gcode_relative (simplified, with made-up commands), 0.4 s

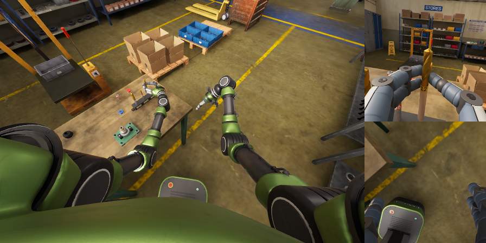R 663 -94 71, 12 5 -99, 38 -92 0, 126, tips 0 -75 146, 12 74 147, -12 74 147. L 733 360 157, 45 89 0, 89 -45 1, 5, tips 0 12 145, 12 -10 146, -12 -11 147. Camera 103 9 778, 50 7 -86, 14 -99 0

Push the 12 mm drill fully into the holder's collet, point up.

T2 G91 G1 X-78.8 Y13.6 Z15.1 A0.0 B-0.8 C4.9 S0.0
